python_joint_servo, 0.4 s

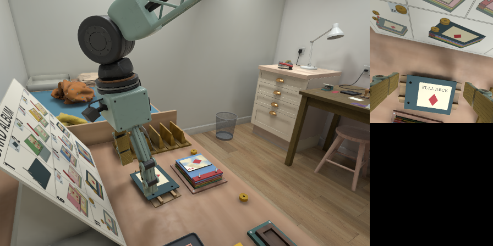R joints 38 66 57 -5 63 138, 803 -638 861, -12 0 -99, 12 -99 -1, 141. Torso joints 158. Base. Camera 928 -168 1218, -45 -80 -40, -88 48 3
arm.servo_j([0.665, 1.147, 0.991, -0.084, 1.095, 2.401])
arm.gripper.move(0.141)
torso.move(0.158)
base.move(0.000, 0.000, 0.000)

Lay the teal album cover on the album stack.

arm.servo_j([0.664, 1.145, 1.010, -0.084, 1.058, 2.403])
